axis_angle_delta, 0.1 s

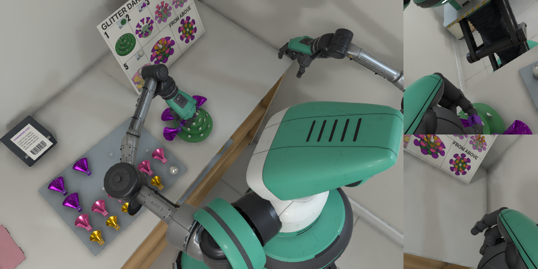R 388 -331 1032, -1 -1 -100, 100 -1 -1, 52, tips 15 1 125, 15 92 126, 6 43 74, -10 40 66, -22 39 59. L 463 44 902, 2 -4 -100, 92 40 0, 2, tips 15 -34 124, 16 -58 125, 7 -45 63, -10 -43 56, -22 -42 51. Camera 27 384 1938, 31 -32 -89, -59 -80 8

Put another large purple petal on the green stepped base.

right position: 0.0 0.0 0.0; rotation: 0.91 -0.26 0.32 0.1; thumb: 0.1 0.0 -0.1; index: 0.0 0.0 0.0; middle: 0.0 0.0 0.0; ring: 0.0 0.0 0.1; little: 0.0 0.0 0.0
left position: 0.3 -6.9 -0.1; rotation: -0.01 -0.04 -1.00 16.0; gripper: 0.0; thumb: 0.1 -1.1 -0.3; index: 0.2 1.1 -0.4; middle: 0.0 0.0 0.0; ring: 0.0 0.0 0.0; little: 0.1 0.1 0.0
